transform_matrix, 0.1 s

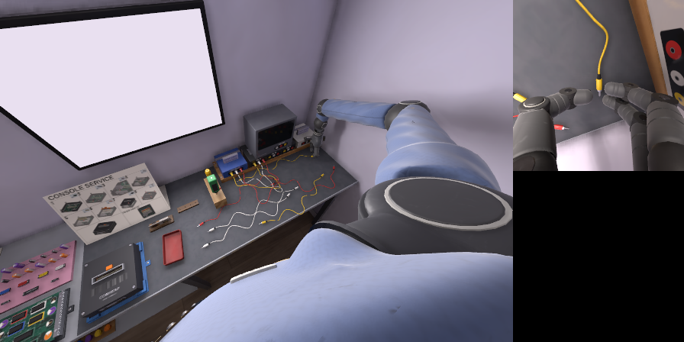R 676 -813 38, -6 -9 -99, 84 -55 0, 16, tips 0 -20 159, 15 18 160, -15 19 178. Base. Head -29 52. Camera 123 -47 927, 54 -29 -79, -48 -88 0
matrix: 0.543 0.837 -0.063 0.676 0.832 -0.547 -0.089 -0.813 -0.109 -0.004 -0.994 0.038; gripper: 0.016; thumb: 0.000 -0.020 0.159; index: 0.015 0.018 0.160; middle: -0.015 0.019 0.178
base: 0.000 0.000 0.000
head: -0.499 0.901

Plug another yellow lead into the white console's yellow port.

matrix: 0.547 0.835 -0.063 0.675 0.830 -0.551 -0.089 -0.814 -0.109 -0.004 -0.994 0.038; index: 0.015 0.019 0.160
base: 0.000 0.000 0.001
head: -0.501 0.900
